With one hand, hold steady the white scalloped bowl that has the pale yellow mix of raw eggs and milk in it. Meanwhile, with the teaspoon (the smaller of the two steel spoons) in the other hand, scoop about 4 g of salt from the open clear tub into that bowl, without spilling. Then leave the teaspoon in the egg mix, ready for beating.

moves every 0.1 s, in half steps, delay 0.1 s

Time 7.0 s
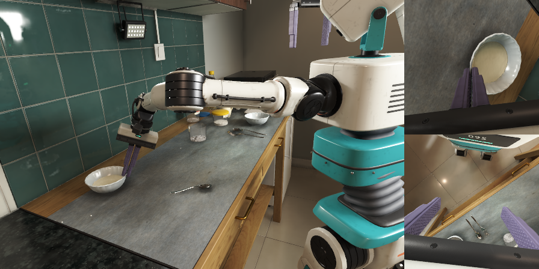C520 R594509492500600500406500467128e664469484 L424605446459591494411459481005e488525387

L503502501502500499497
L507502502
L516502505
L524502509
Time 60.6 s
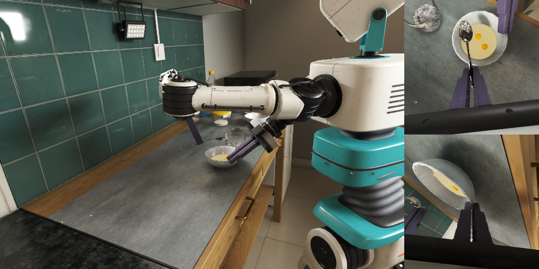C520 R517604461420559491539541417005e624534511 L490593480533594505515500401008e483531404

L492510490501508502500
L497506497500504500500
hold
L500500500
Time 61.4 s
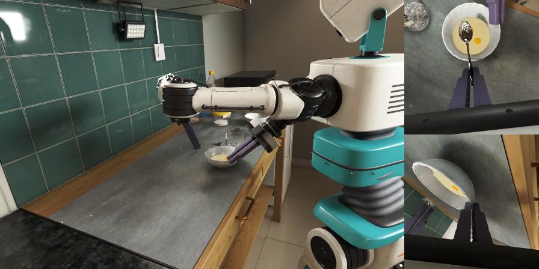C520 R517604461420559491539541417005e624534511 L488596478532595502509500400008e483532403

L500498500499500504500
L500494500497500509500
L500488500493500517500
L500484500492500526500
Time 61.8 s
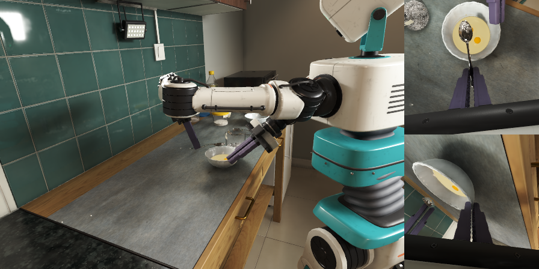C520 R517604461420559491539541417005e624534511 L488596478529596502509499400008e483532403

L503482501491500530500
L504480501489498531500
L504478501488498534500
L506478500488498534500
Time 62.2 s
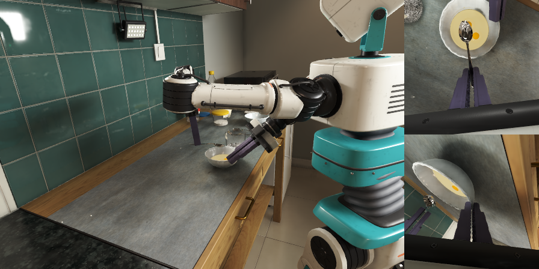C520 R517604461420559491539541417005e624534511 L488592478508600495510494401008e483529406

L511480501490496533500e505464534
L513480500490496533500e507462540
L513480500490496533500
L515482501490496533500
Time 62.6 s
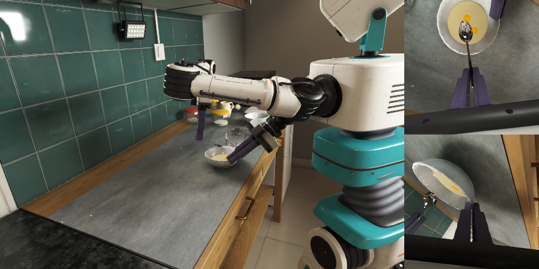C520 R517604461420559491539541417005e624534511 L490587478482598487515490402008e484522414

L517484501490496533500
L517484501490494533500
L520484502490494533500
L522486501490494533500
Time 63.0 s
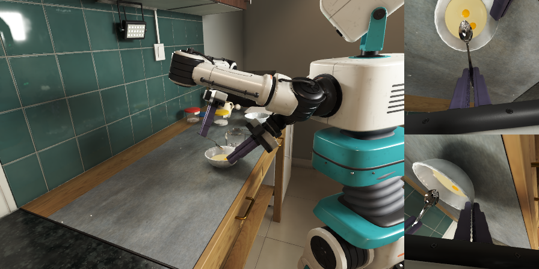C520 R517604461420559491539541417005e624534511 L494583478459589479521487403008e488515426

L522488501492494532500e535470573
L522488503492494534500e540472575
L524490503492492534500e549470578
L526492502494492532500e557470576
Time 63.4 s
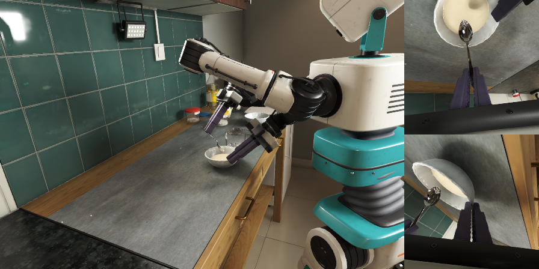C520 R517604461420559491539541417005e624534511 L498580479438574472529488405008e495508442

L522494501496494525500e551476559
L515496499497496518500e539484542
L506498500499498509500
L503496503
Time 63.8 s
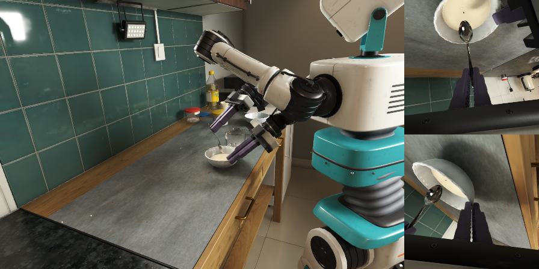C520 R517604461420559491539541417005e624534511 L503579479426559466536491407008e506503455

L504486513501504496500e509484497
L508474529502510493500e515474493
L512460549504516488500
L515452563506522485500
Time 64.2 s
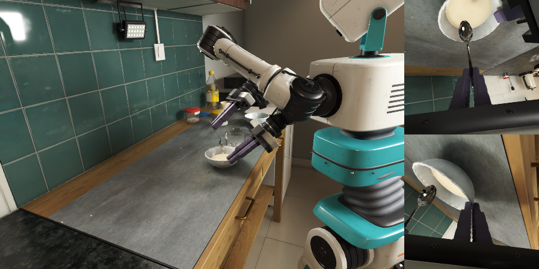C520 R517604461420559491539541417005e624534511 L504576482426560469533491406008e508500455

L511460559507526483500
L506474551507526483500
L502482544506526481500
L501488542506526481500
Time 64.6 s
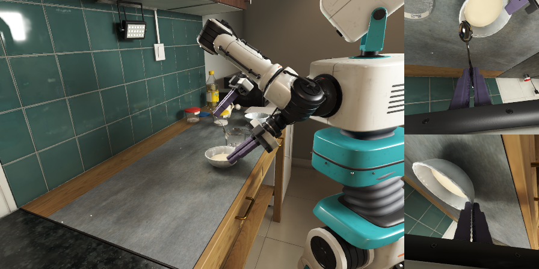C520 R517604461420559491539541417005e624534511 L507568494430570484514492401008e508496451

L503494546506524481500
L509502552506524481500
L518516568506522481500e499508509
L526526578505520484500e508512529
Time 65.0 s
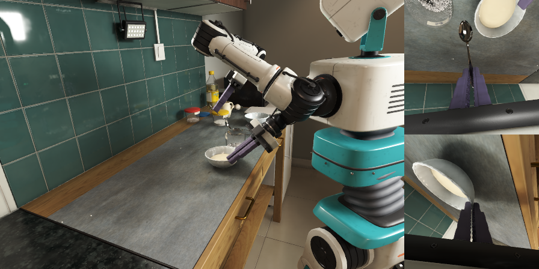C520 R517604461420559491539541417005e624534511 L508566505440580500495496400008e504498446

L525526568504516488500e505524534
L518522549504510492500
L509512527503506497500
hold
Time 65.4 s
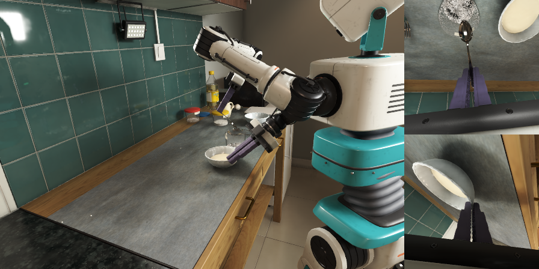C520 R517604461420559491539541417005e624534511 L513571519448585508483499401008e505501452

hold
hold
hold
hold
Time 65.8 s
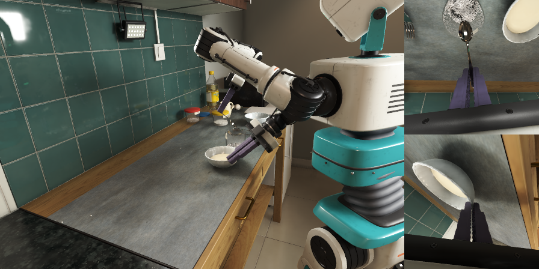C520 R517604461420559491539541417005e624534511 L513572520449585509482500402008e505502453

hold
hold
hold
L501506496501500502500
